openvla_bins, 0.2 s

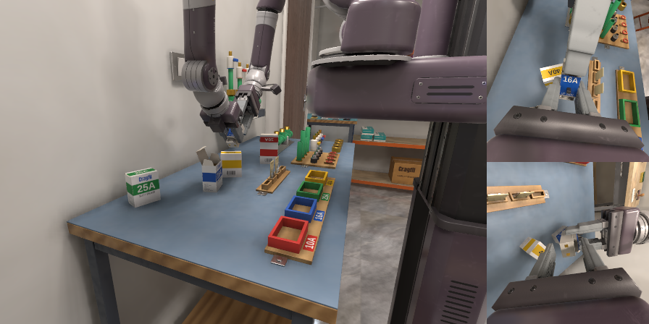R -11 -111 758, -28 86 -43, -28 -51 -81, 50. L -28 -74 729, 29 51 81, 91 10 -39, 31. Base. Camera 1121, 0 -96 -28

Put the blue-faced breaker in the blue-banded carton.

127 129 128 128 128 128 55 128 128 128 128 128 128 70 128 128 128
